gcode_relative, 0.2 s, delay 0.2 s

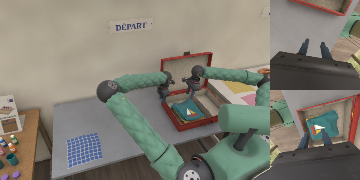R 632 -222 291, 1 9 -100, 100 -9 0, 41. L 688 -15 263, 0 1 -100, -100 10 0, 40. Base. Camera -189 617 1192, 71 -33 -62, -41 -91 1

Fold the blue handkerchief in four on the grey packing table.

T1 G91 G1 X-0.4 Y-1.6 Z-0.1
T2 G91 G1 X-0.4 Y-1.6 Z0.3
M100 (base) -3.5 61.3 0.1
